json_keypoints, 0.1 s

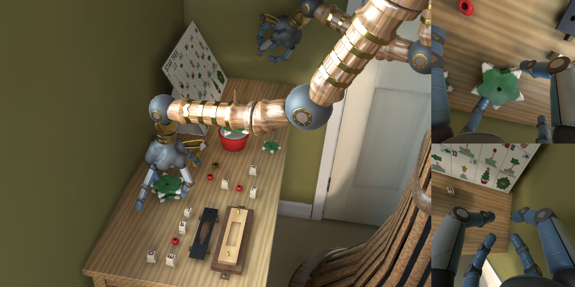R 598 -417 222, 59 -20 -78, -31 -95 1, 51, tips 0 -35 179, 35 0 179, 0 35 179, -35 0 179. L 664 241 38, 0 0 -100, -97 24 0, 92, tips 0 56 179, 132 0 168, 0 -56 178, -132 0 168. Base. Camera 68 1177 1034, 34 -72 -60, -91 -42 0
{"right": {"points": [526.4, -392.6, 315.8, 608.6, -383.1, 222.0, 586.4, -450.2, 222.5], "thumb": [0.0, -35.1, 178.8], "index": [35.0, 0.0, 179.0], "middle": [-0.4, 35.2, 178.7], "ring": [-34.7, 0.2, 178.8]}, "left": {"points": [664.3, 241.5, 158.1, 610.0, 255.0, 38.1, 718.7, 227.9, 38.1], "thumb": [0.0, 56.0, 178.7], "index": [131.7, 0.0, 168.4], "middle": [-0.2, -55.6, 178.4], "ring": [-131.9, 0.0, 168.4]}, "base": [0.0, 0.0, 0.000]}

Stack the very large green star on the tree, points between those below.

{"right": {"points": [526.5, -392.6, 315.8, 608.8, -382.8, 222.0, 586.4, -450.6, 222.4], "thumb": [0.0, -35.6, 178.5], "index": [35.3, 0.0, 178.5], "middle": [-0.4, 35.5, 178.9], "ring": [-35.1, 0.2, 178.9]}, "left": {"points": [664.4, 241.6, 165.3, 617.2, 253.4, 45.3, 711.4, 229.7, 45.3], "thumb": [0.0, 53.7, 178.3], "index": [131.3, 0.0, 168.7], "middle": [-0.2, -51.6, 177.5], "ring": [-131.0, 0.0, 168.4]}, "base": [-0.2, 0.0, 0.000]}
